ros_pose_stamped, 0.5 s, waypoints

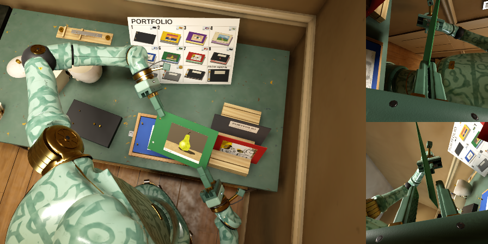R 349 33 981, 12 93 34, 48 24 -84, 30. L 341 258 1038, -12 -93 -35, -49 -25 84, 1. Base. Camera 212 -58 2019, 17 24 -96, 82 -58 0
right_pose: {position: {x: 0.3495, y: 0.0331, z: 0.9810}, orientation: {x: -0.566, y: -0.093, z: -0.238, w: 0.783}}
right_gripper: {position: 0.0299}
left_pose: {position: {x: 0.3407, y: 0.2579, z: 1.0380}, orientation: {x: 0.784, y: -0.241, z: 0.095, w: 0.563}}
left_gripper: {position: 0.0013}
base: {forward: 0.0000, left: 0.0000, turn_left: 0.000}

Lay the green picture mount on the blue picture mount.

right_pose: {position: {x: 0.3496, y: 0.0325, z: 0.9810}, orientation: {x: -0.567, y: -0.092, z: -0.238, w: 0.783}}
right_gripper: {position: 0.0000}
left_pose: {position: {x: 0.3406, y: 0.2578, z: 1.0381}, orientation: {x: 0.784, y: -0.241, z: 0.095, w: 0.564}}
left_gripper: {position: 0.0003}
base: {forward: 0.0000, left: 0.0001, turn_left: 0.000}
